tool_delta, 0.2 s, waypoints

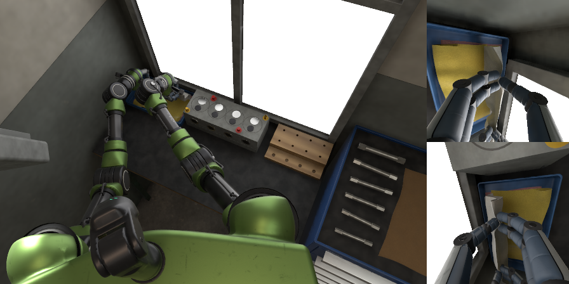R -248 1153 801, 14 95 29, -42 32 -85, 0, tips 0 -6 146, 12 7 147, -12 6 147. L -375 1152 864, 19 85 50, 38 -53 76, 0, tips 0 10 144, 12 -6 145, -12 -2 147. Base. Camera 1247, -6 90 44, 100 7 0

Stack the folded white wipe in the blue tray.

R500516505502500500500t500509496i500493497m500492497 L500483502499500500500t500497499i500501500m500504498 B500500500
